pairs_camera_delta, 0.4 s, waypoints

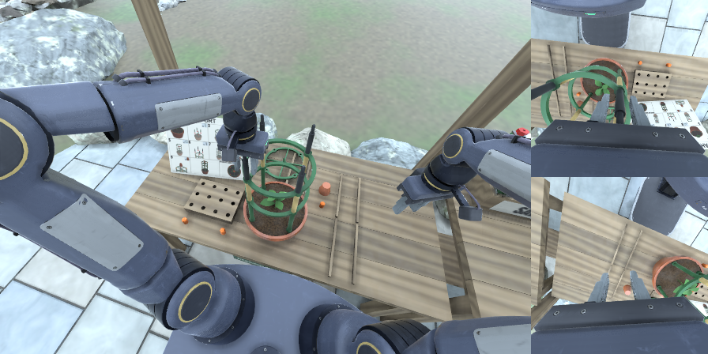R 365 79 555, 0 58 82, -99 13 -9, 38. L -52 -25 571, 0 59 81, -96 -23 16, 36. Base. Camera 900, 0 -58 -81

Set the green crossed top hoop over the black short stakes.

R: position x=+0 y=+0 z=+0 rotation rx=+0.1 ry=+0.0 rz=+0.1 | L: position x=-4 y=-37 z=-66 rotation rx=+0.1 ry=+0.1 rz=+0.0 | base forward=+0 left=+0 turn_left=+0.0
